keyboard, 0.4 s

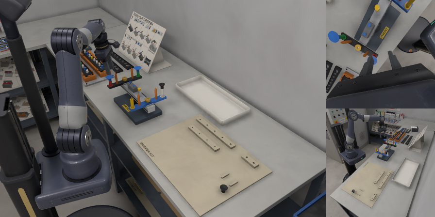R -289 736 1347, 16 99 -1, -13 1 -99, 44. Camera 972, -2 59 81, 100 3 0

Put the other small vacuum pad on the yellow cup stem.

> d58 r7 s69
